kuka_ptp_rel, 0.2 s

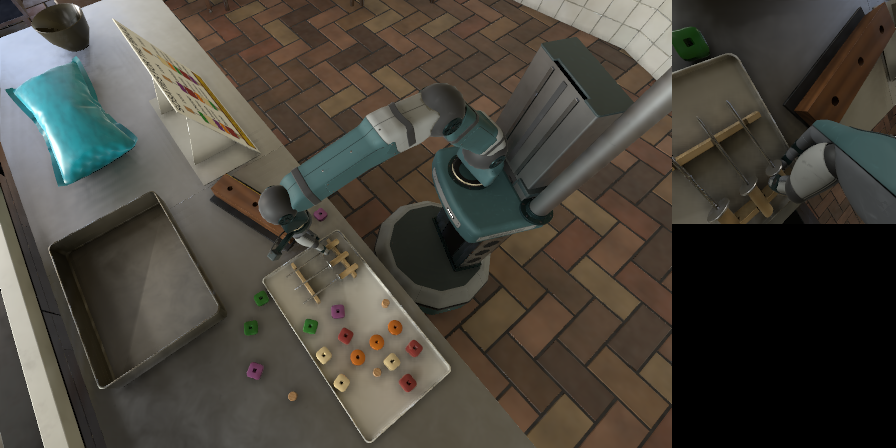R joints -14 37 72 88 68, 552 164 32, -57 43 -70, 29 -69 -66, 1, tips 15 35 123, 16 59 125, 6 44 67. Torso joints 504. Camera 583 477 810, -9 -43 -90, -97 23 -1

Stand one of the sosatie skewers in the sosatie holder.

PTP_REL {A1 0.41, A2 -1.46, A3 -0.79, A4 1.22, A5 0.09}
GRIP(0.0)
SET_middle({middle_x 0.0, middle_y 0.1, middle_z -1.5})
